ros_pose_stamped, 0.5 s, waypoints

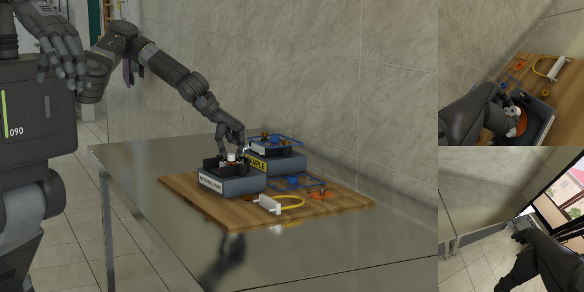R 461 -198 452, 0 0 -100, 100 0 0, 96, tips 15 -12 123, 21 106 124, 4 106 125, -13 107 122, -28 104 102. L 210 571 123, 0 0 -100, -73 -68 0, 8, tips 15 -30 124, 16 -62 125, 7 -45 63, -10 -42 56, -22 -41 51. Camera 1436 -937 616, -63 74 -23, 77 64 -2
right_pose: {position: {x: 0.4605, y: -0.1982, z: 0.4516}, orientation: {x: -0.707, y: -0.707, z: 0.000, w: 0.000}}
right_gripper: {position: 0.0960}
right_thumb: {thumb_x: 0.0149, thumb_y: -0.0120, thumb_z: 0.1231}
right_index: {index_x: 0.0211, index_y: 0.1056, index_z: 0.1242}
right_middle: {middle_x: 0.0039, middle_y: 0.1063, middle_z: 0.1253}
right_ring: {ring_x: -0.0126, ring_y: 0.1067, ring_z: 0.1216}
right_little: {little_x: -0.0282, little_y: 0.1044, little_z: 0.1022}
left_pose: {position: {x: 0.2097, y: 0.5709, z: 0.1225}, orientation: {x: 0.918, y: -0.397, z: 0.001, w: 0.000}}
left_gripper: {position: 0.0083}
left_thumb: {thumb_x: 0.0152, thumb_y: -0.0302, thumb_z: 0.1239}
left_index: {index_x: 0.0157, index_y: -0.0623, index_z: 0.1250}
left_middle: {middle_x: 0.0066, middle_y: -0.0447, middle_z: 0.0627}
left_ring: {ring_x: -0.0097, ring_y: -0.0425, ring_z: 0.0560}
left_little: {little_x: -0.0219, little_y: -0.0414, little_z: 0.0512}

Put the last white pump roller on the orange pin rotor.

right_pose: {position: {x: 0.4608, y: -0.1978, z: 0.4517}, orientation: {x: -0.707, y: -0.707, z: 0.000, w: 0.001}}
left_pose: {position: {x: 0.2080, y: 0.5696, z: 0.1203}, orientation: {x: 0.917, y: -0.398, z: 0.001, w: 0.003}}
left_gripper: {position: 0.0000}
left_thumb: {thumb_x: 0.0162, thumb_y: -0.0427, thumb_z: 0.1199}
left_index: {index_x: 0.0175, index_y: -0.0500, index_z: 0.1211}
left_middle: {middle_x: 0.0066, middle_y: -0.0448, middle_z: 0.0627}
left_ring: {ring_x: -0.0098, ring_y: -0.0426, ring_z: 0.0557}
left_little: {little_x: -0.0213, little_y: -0.0406, little_z: 0.0519}
